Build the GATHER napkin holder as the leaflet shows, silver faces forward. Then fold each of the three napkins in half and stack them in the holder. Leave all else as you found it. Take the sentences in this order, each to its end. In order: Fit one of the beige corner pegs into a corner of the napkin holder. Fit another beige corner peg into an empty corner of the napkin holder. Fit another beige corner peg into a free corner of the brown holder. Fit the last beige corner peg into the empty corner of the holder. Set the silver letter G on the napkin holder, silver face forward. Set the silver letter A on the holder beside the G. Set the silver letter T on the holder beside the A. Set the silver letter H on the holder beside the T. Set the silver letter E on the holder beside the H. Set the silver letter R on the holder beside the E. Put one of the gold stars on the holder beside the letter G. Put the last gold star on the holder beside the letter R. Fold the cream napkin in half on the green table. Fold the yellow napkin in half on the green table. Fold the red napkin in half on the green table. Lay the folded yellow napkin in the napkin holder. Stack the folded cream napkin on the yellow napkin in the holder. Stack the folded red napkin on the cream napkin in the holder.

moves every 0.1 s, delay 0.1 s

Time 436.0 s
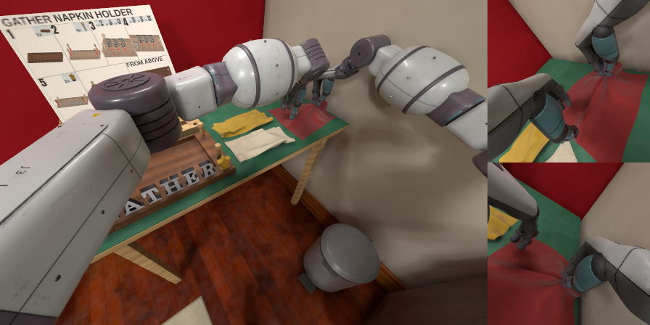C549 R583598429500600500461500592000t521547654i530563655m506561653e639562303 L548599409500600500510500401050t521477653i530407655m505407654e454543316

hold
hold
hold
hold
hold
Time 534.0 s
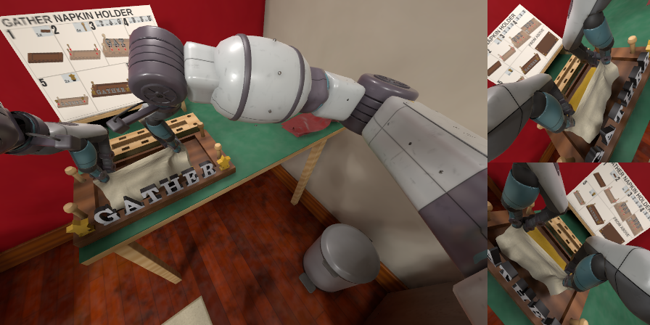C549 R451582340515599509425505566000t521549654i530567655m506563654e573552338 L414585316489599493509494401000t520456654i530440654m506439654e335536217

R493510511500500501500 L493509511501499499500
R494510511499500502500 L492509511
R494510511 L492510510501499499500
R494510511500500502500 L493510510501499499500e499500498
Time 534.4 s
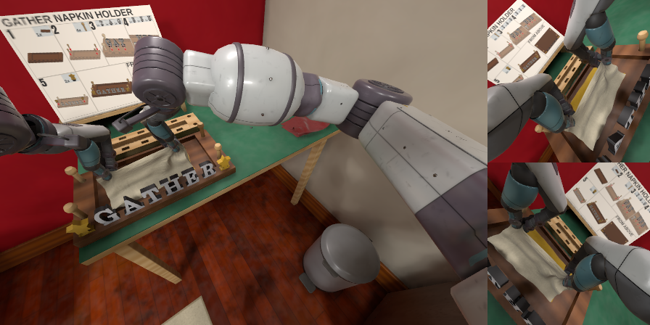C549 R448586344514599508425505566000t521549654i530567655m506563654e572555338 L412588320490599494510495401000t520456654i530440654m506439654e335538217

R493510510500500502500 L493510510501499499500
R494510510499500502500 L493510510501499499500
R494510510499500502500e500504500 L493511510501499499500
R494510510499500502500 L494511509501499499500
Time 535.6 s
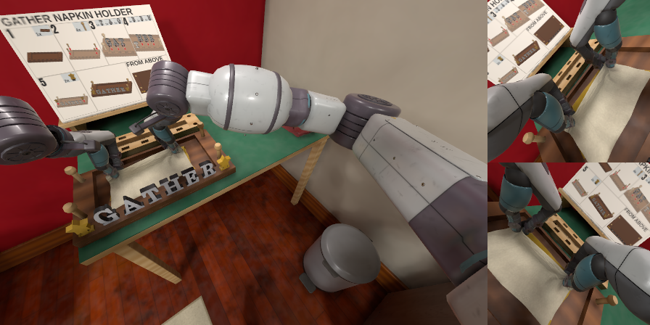C549 R441599355508600504425503566000t521549654i530567655m506563654e571562337 L405600331494600496515497401000t520456654i530440654m506439654e335542219

R498506504500500501500 L497506503
R498506503 L498505503501500500500
R499504503500500501500 L498505503
R499503501
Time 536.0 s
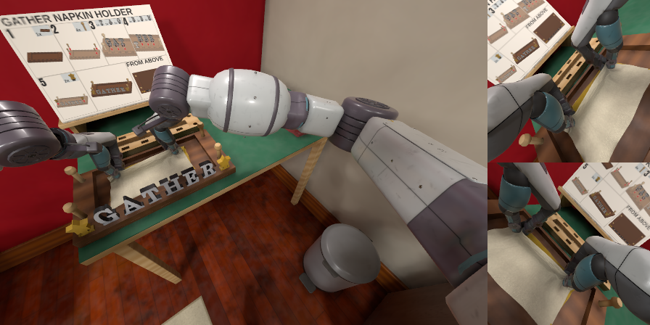C549 R440601356507600504425502566000t521549654i530567655m506563654e570564336 L404603332495600497515498401000t520456654i530440654m506439654e335543219

R500501501
hold
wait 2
Rt501514495i499491496m500497498 L500500501t503485496i500506498m500500499
Rt501503498i500500499m500505500 L499500501t502494497i500495500m499492500
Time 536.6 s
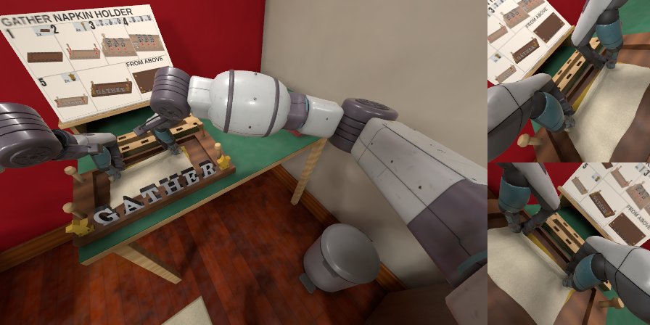C549 R440601356506600504425502566000t521549654i530567655m506563654e570564336 L404604333495600497515498401000t520456654i530440654m506439654e336543219

R499500501t500489499i500511500m500513500 L499499502t502506499i500483501m499483501
R499499501t500483499i500514499m500513499 Lt501513500i500478501m500487500
Rt500484500i500514499m500514500 L499499502t501514501i500482500m500487501e500496501
Rt500492500i500507500 Lt500507500i500492499
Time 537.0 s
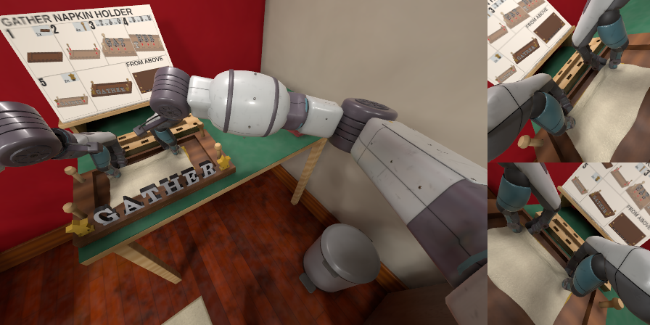C549 R440601357506600504425502566014t521541653i530576655m506574654e570564336 L403603333495600497515498401016t521461653i530424655m506425654e336543219

R499500501 L499499502
R499500501 Lm500498500
L499500502
R500499500 L498499501
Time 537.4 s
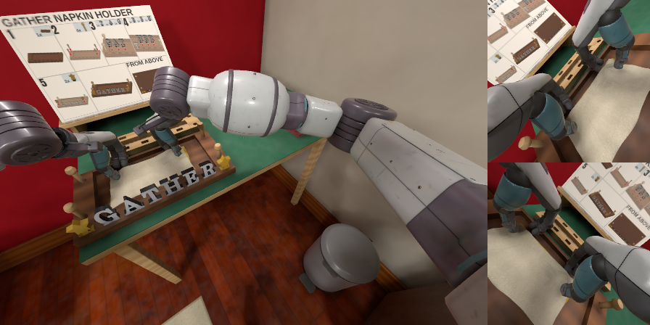C548 R440601357506600504425502566030t522533653i530583655m506583654e570564336 L403603334495600497515498401030t521467653i530417654m506417655e336543219

R500497500 L499497501
R500494500 L499494500
R500489500 L500489500
R500484500e499489503 L500484500
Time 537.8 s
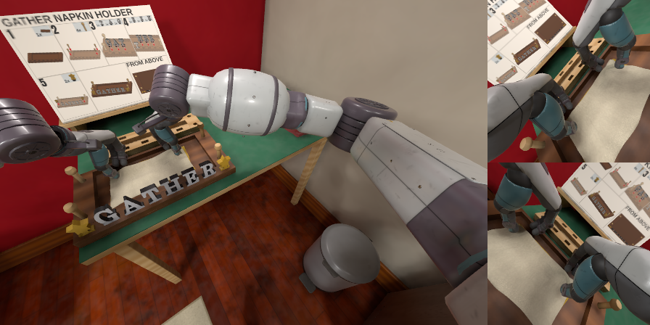C549 R440600357506600504425502566030t522533653i530583655m506583654e570564336 L402603334495600497515498401031t521467653i530416654m506417655e336542219

R500480500e499487503 L501481500
R500479501e498487503 L500479500
R500480500 L500480500
R500482500 L500483500
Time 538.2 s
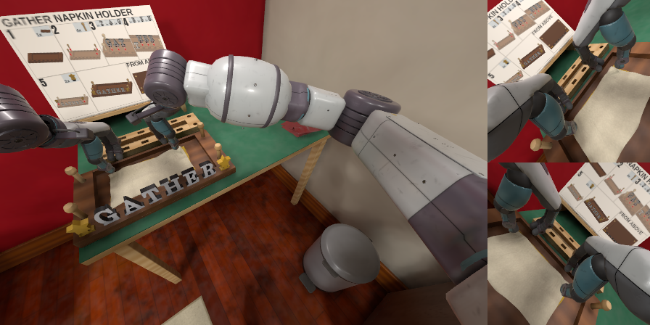C549 R440593357506600504425502566030t522533653i530583655m506583654e569559337 L402595334495600497515498401031t521467653i530416654m506417655e335540219

R499487500 L500487500
R499492500 L500491500
hold
hold
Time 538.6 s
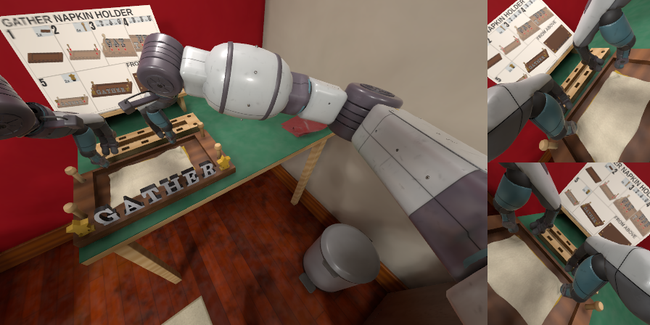C549 R440587357506600504425502566030t522533653i530583655m506583654e568557338 L402589334495600497515498401031t521467653i530416654m506417655e335539219

hold
hold
R504493501t500499500i500501500m500502500 L504493500t500502500i500498500m500498499
R508487502t500495500i500505500m500505500 L507487500t500505500i500495500m500495499
R511481503 L511481501m500495500
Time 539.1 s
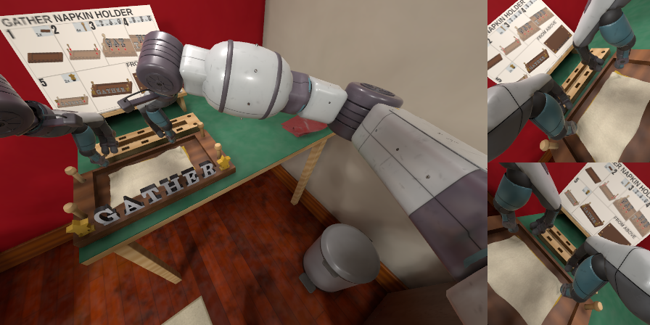C549 R440586357506600504425502566031t522532653i530583655m506584654e569556338 L403588334495600497515498401031t521468653i530416654m506416654e336538220

R513480503 L513479501
R517480506e515487500 L518480504e504491518
R522483508e520488499 L523483506e506491524
R528487510499501500500 L530487510e509494532
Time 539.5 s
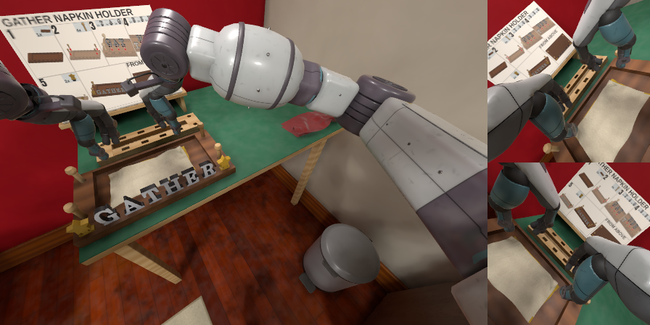C548 R446578359506600505425502566040t521528653i530588655m506588654e573552338 L408580335495600497515498401040t521472653i530412654m505411654e337536225

R533492513499503500500 L534492512e511499536
R537496515500504501500 L538497514500500499500e514499539
R539498515500504501500 L540498515e516497540
R541499516499504501500 L542499516
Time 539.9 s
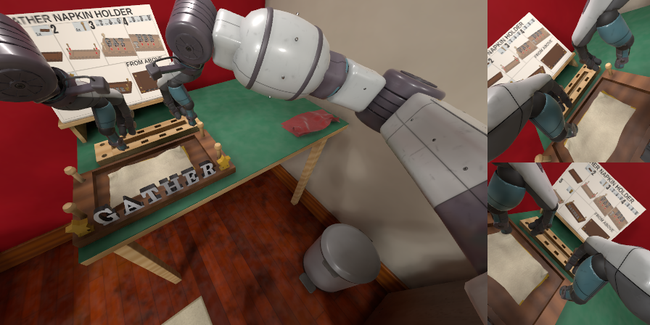C549 R456574363506600504426502568040t521528653i530588655m506588654e585550336 L420576339495600497515498401041t521472653i530412654m505411654e341534239

R543498517499505500500 L544498517
R546500518499505500500 L546499518
R547499518500505500500e539498484 L548498519501501499500e527498546
R549498519500505501500e540497482 L550498519e530496545
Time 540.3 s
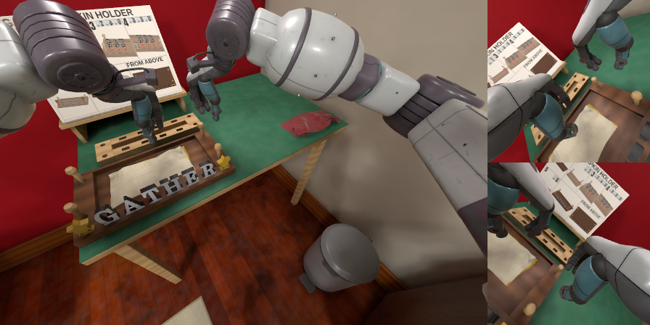C549 R476574370505600503431501573040t521528653i530588655m506588654e600551331 L440576347496600497515498401041t521472653i530412654m505411654e350535257

R551497519500505501500e539497481 L551498519e534496545
R552498520499506501500e538498479 L553498519e537498546
R553499521499506501500e536497479 L554499520e539498543
R553499521500506500500e535497478 L554499521501501499500e541498540
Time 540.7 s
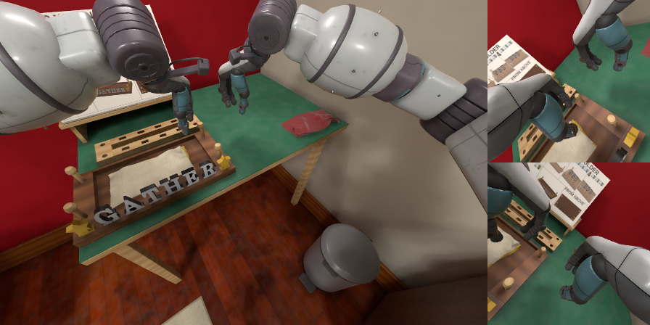C548 R497573378504600502437501578040t521528653i530588655m506588654e617550323 L461575355497600498514498401041t521472653i530412654m505411654e364533276

R553499520500506500500e533497477 L554499521e543498538
R553499520500506501500e531497477 L555499520e545499536
R554500521499506501500e530496476 L555500520501500499500e547499534
R554503520499506501500e528497477 L554502520e547500530
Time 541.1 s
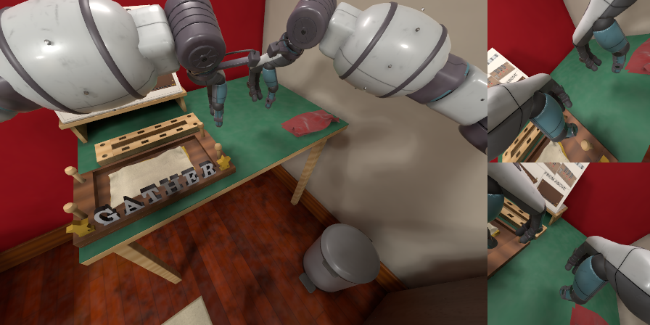C549 R519572387503600501444500583040t521528653i530588655m506588654e631548314 L484574364498600498514498401041t521472653i530412654m505411654e382532293

R553503519500505501500e525497477 L553503521e547500528
R552503519500505500500e523497478 L553503520501501499500e547500525
R552502519500506500500e520496480 L552502519e547500522
R550502519500506501500e518497481 L550502518e547500519
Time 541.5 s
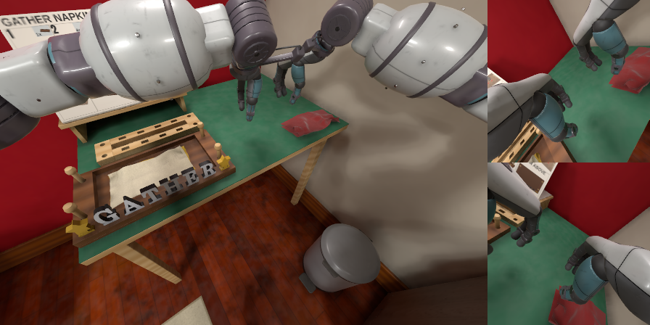C549 R541573395502600500450501587040t521528653i530588655m506588654e641547304 L506575372499600498513498401041t521472653i530412654m505411654e402532305

R548503518500505501500e516497482 L549503518e546501516
R547503517500505501500 L547502518502501499500e546500514
R545503517500505500500 L545503517e542500511
R542502516500504500500 L543502516e541500509
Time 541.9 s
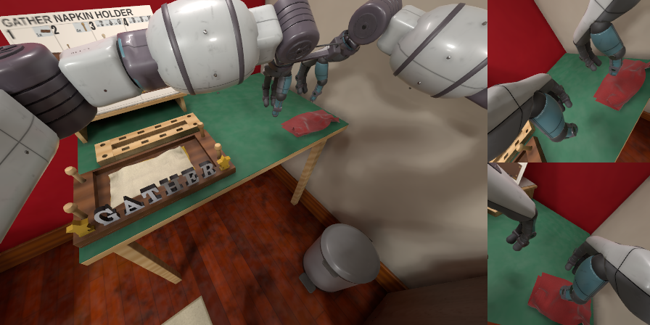C549 R559574401500600500456500590040t521528653i530588655m506588654e648546297 L524576379499600498513498401041t521472653i530412654m505411654e422532312

R540502515500503500500 L541502516501500499500e540498507
R538503514 L538502515e538487505
R535504512501501500500 L535504513e535484503
R532507510 L531506511e532492502
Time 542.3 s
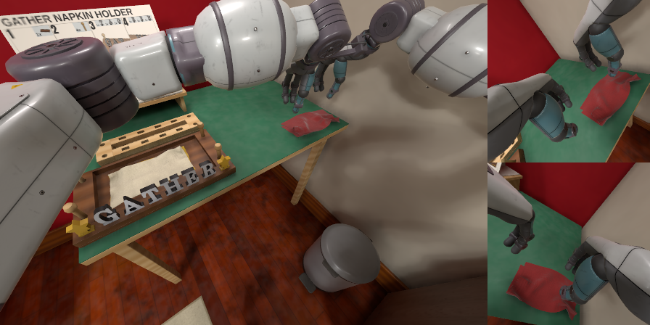C549 R576575408500600499461501592040t521528653i530588655m506588654e651545293 L542577385500600499512499401041t521472653i530412654m506411654e440530315

R528511507 L528510508e528502501
R522516504 L522515505
R517518502 L517519503
R513518500 L512519501
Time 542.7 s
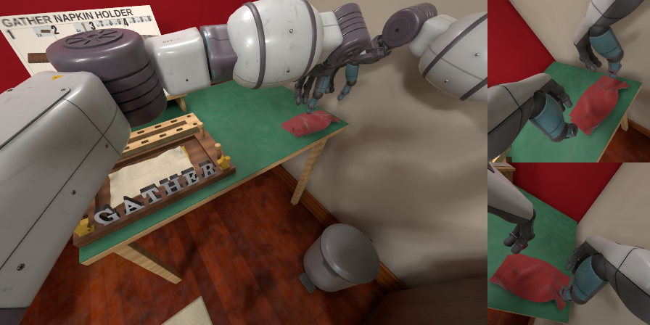C549 R590580412500600500462500592040t521528653i530588655m506588654e654545290 L556582389500600499512499401041t521472653i530412654m506411654e452529316

R510515500 L510516500
R505508500 L505509499
R502503499 L502503499
hold
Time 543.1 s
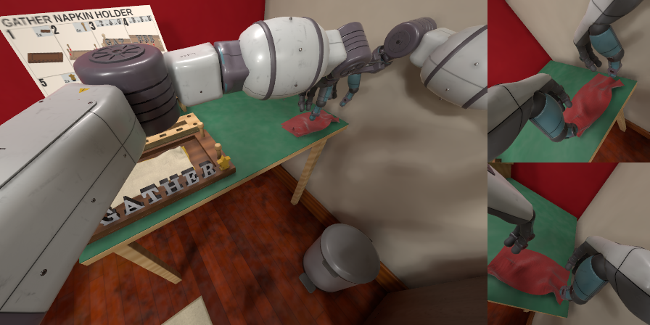C549 R594586412500600500462500592040t521528653i530588655m506588654e655546287 L560588389500600500512500401041t521472653i530412654m506411654e456533316

R500500500
hold
R500503500 L500503500
R500506499 L500506499
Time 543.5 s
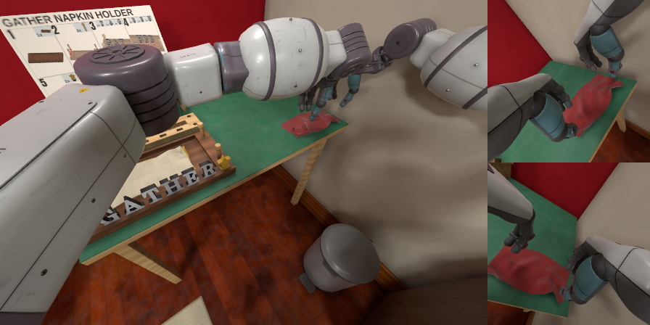C548 R595586412500600500462500592040t521528653i530588655m506588654e655546287 L560588389500600500512500401041t521472653i530412654m506411654e456533316

R501509498 L499509499
R501510498 L499510499
R501512497 L498513498e497504500
R501514497500501500500 L498514498e497504500
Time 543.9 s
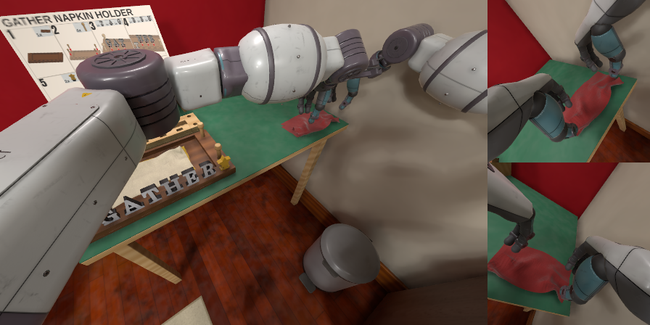C549 R595589411500600500462500592040t521528653i530588655m506588654e656547286 L560591389500600500512500401041t521472653i530412654m505411654e456535316

R502516497 L498515498e497506500
R501517497 L498516499
R501517498 L499517499
R500517499 L499517499
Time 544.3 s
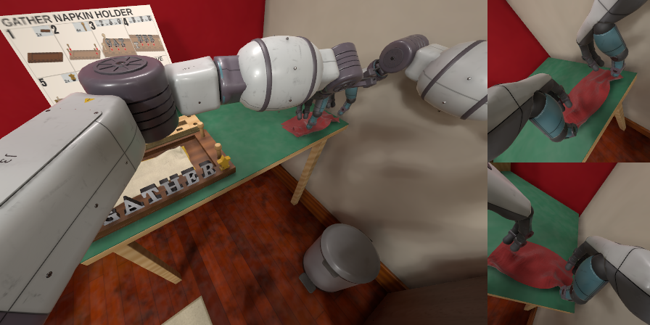C548 R595595410500600500462500593040t521528653i530588655m506588654e657548285 L559597388500600500512500401041t521472653i530412654m506411654e455537316

R500517499 L499517499
R500516499 L499515500
R500514500500501500500 L500513501
R500512500 L501512500
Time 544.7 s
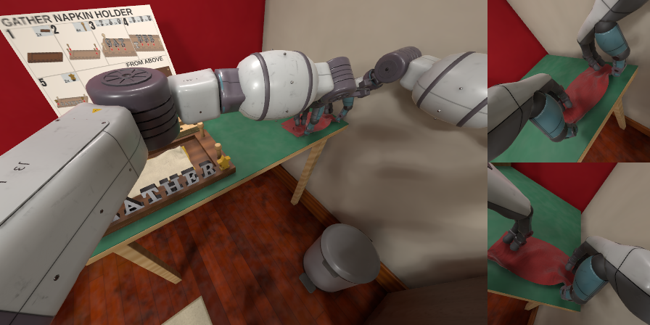C549 R595602409500600500462500593040t521528653i530588655m506588654e657549284 L559604388500600500512500401041t521472653i530412654m506411654e455541316

R500509500 L500510500
R500507500 L500507500
R500504500 L499504500e501507500
hold
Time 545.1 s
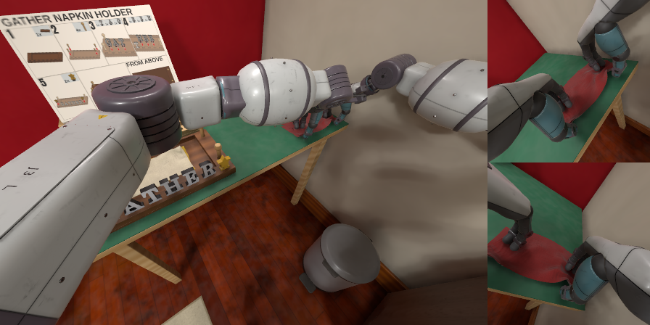C549 R595606409500600500463500593040t521528653i530588655m506588654e657550284 L559608388500600500512500401041t521472653i530412654m506411654e455544316

hold
hold
R500501500 L500501500
R500502500
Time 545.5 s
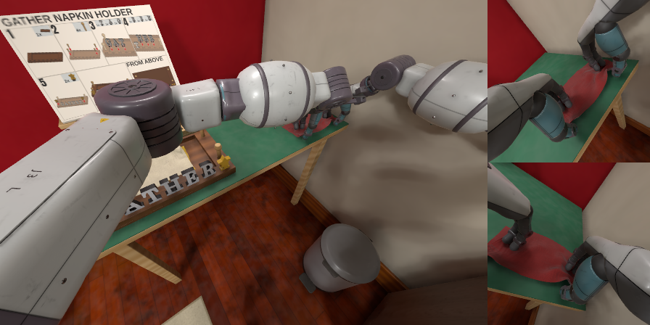C549 R595606409500600500463500593040t521528653i530588655m506588654e657551284 L559608388500600500512500401041t521472653i530412654m506411654e455545316

R500502500 L500502500
R500502500
hold
hold
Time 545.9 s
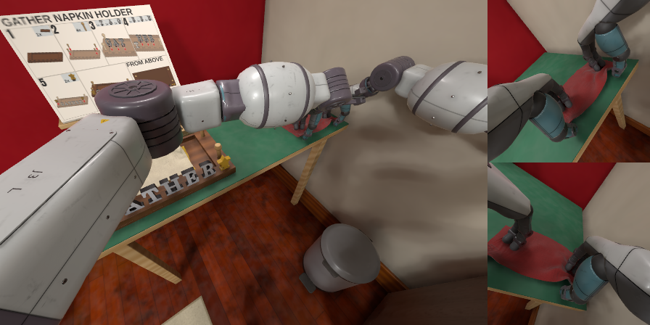C549 R595607409500600500463500593040t521528653i530588655m506588654e657551284 L559609388500600500512500401041t521472653i530412654m506411654e455546316

R500500500
hold
Rt500502500i500498500m500499500 Lt500498500m500502500
Rt500505500i500494500m500496500 L501501500t500494500i500503500m500505500
L502501499
Rt500504500i500494500m500496500 L503501499t500496500i500503500m500505500
R501501501t500504500i500494500m500496500 L503501499t500497500i500503500m500505500
